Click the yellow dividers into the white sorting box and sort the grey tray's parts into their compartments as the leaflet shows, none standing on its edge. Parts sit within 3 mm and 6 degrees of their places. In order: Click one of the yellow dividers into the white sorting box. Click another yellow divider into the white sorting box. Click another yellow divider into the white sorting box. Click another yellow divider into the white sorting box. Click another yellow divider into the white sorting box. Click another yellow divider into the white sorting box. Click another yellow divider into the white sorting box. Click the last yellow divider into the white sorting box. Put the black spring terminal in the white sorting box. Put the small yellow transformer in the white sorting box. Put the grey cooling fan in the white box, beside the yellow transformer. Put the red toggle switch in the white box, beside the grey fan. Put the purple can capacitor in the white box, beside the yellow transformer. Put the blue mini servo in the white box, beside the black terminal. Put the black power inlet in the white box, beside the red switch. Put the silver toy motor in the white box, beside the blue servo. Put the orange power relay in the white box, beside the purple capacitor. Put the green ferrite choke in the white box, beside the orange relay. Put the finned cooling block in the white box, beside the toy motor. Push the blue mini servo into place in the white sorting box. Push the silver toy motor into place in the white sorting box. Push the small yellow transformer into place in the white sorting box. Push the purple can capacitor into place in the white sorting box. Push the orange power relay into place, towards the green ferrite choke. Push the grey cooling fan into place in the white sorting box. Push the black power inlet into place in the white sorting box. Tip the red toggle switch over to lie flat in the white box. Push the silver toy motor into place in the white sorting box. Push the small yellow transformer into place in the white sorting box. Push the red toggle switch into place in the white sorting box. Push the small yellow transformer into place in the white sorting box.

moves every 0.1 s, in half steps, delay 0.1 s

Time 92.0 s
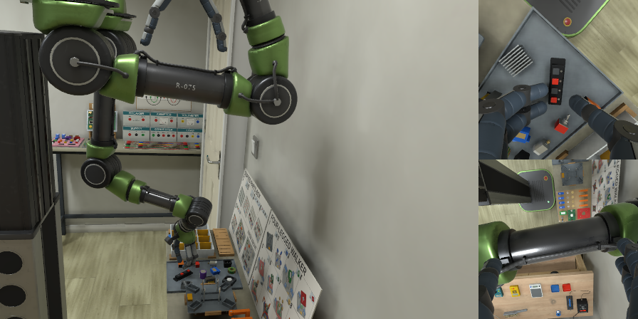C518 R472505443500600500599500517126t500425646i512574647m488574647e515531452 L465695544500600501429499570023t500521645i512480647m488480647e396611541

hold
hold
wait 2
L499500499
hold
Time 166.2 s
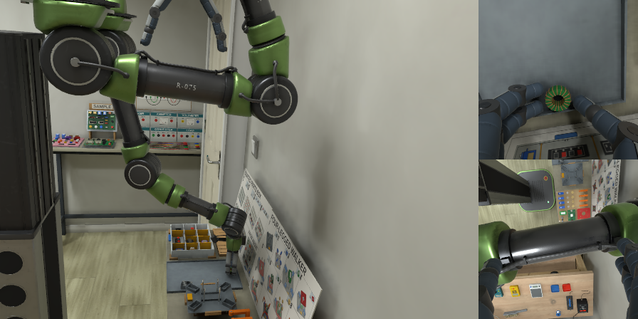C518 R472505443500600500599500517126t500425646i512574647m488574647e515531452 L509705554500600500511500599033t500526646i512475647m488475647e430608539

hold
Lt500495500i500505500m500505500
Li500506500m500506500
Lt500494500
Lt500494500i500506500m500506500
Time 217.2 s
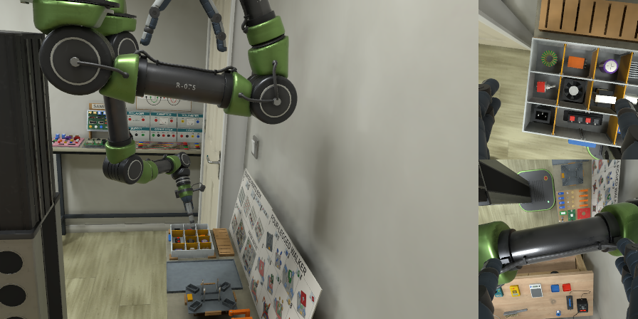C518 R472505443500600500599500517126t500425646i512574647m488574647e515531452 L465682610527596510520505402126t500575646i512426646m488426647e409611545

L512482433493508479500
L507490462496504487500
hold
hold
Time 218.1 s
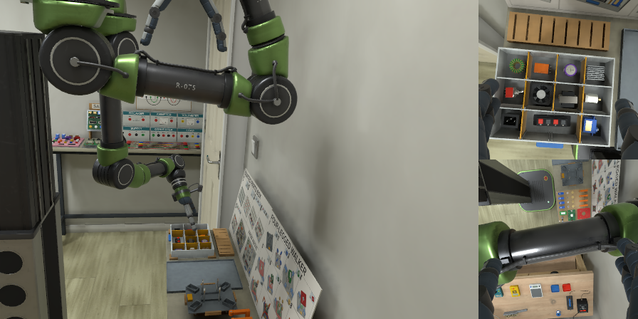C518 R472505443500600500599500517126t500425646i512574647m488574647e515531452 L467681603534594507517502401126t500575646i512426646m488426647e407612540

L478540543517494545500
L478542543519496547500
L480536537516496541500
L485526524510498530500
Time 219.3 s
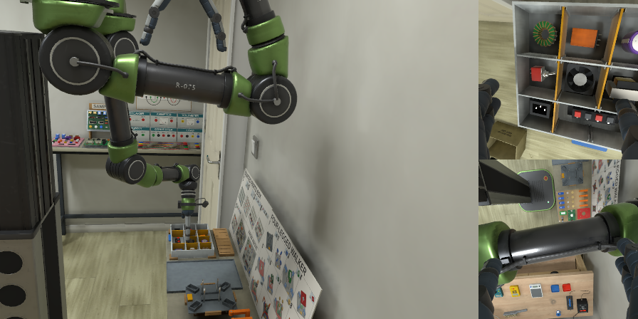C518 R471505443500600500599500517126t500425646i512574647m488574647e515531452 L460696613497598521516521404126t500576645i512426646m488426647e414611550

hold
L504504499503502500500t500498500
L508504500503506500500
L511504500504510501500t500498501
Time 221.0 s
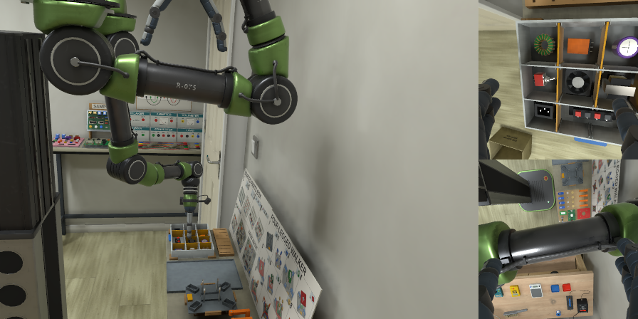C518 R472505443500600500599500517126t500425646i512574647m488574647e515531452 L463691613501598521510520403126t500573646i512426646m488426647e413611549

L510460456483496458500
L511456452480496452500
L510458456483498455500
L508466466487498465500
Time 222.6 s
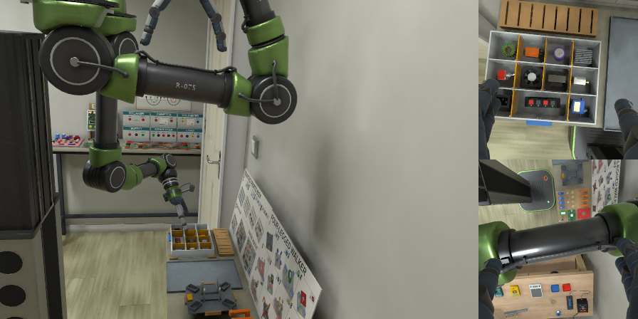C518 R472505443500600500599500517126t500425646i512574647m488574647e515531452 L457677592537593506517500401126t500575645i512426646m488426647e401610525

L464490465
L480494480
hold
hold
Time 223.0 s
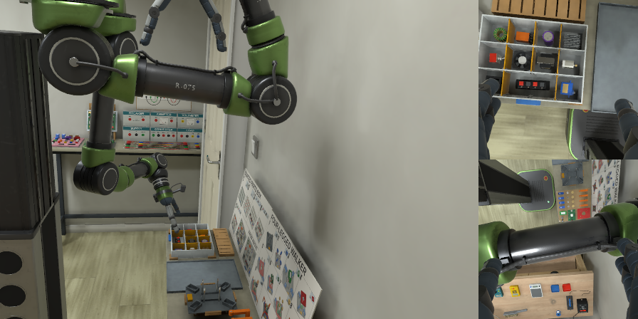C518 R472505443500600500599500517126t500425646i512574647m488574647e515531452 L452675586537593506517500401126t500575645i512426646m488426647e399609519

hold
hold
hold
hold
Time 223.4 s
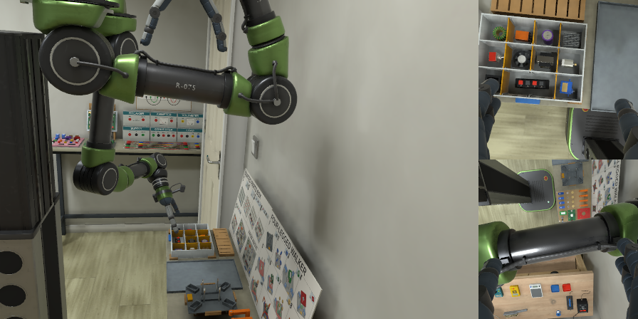C518 R472505443500600500599500517126t500425646i512574647m488574647e515531452 L451675586537593506517500401126t500575645i512426646m488426647e399609519

hold
hold
hold
hold
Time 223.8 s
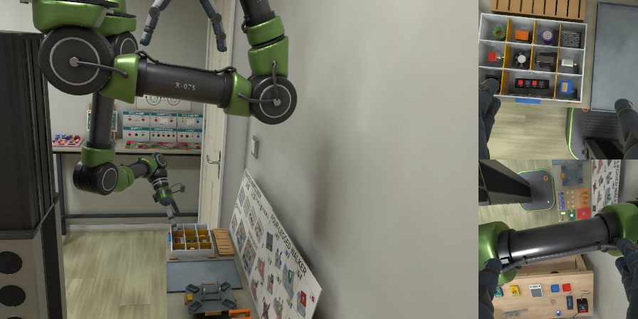C518 R472505443500600500599500517126t500425646i512574647m488574647e515531452 L451675586537593506517500401126t500575645i512426646m488426647e399609519

hold
hold
hold
hold
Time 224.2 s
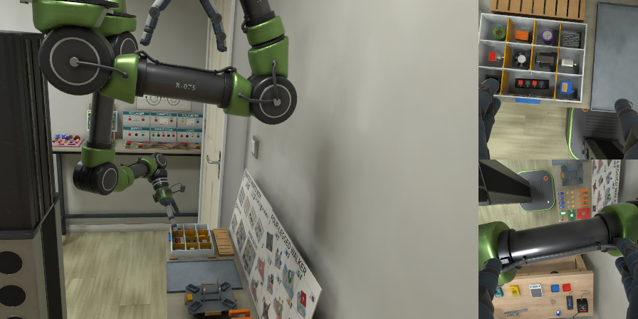C518 R472505443500600500599500517126t500425646i512574647m488574647e515531452 L451675586537593506517500401126t500575645i512426646m488426647e399609519

done
